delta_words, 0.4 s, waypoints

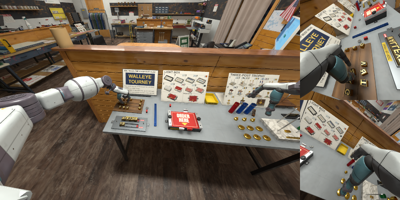R 625 396 412, 0 100 0, 12 0 99, 119, tips 21 -14 152, 30 130 154, 6 130 155. L -232 631 683, 0 100 -1, -93 0 -36, 15, tips 22 -34 153, 23 -83 154, 9 -54 93. Base. Head 7 42. Camera 688, 0 67 74, 100 0 0

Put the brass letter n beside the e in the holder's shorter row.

R right 0t500500500i500500500m500500500 L right 1 down 21 away 1 close 1t500500500i500500500m500500499 B500500500
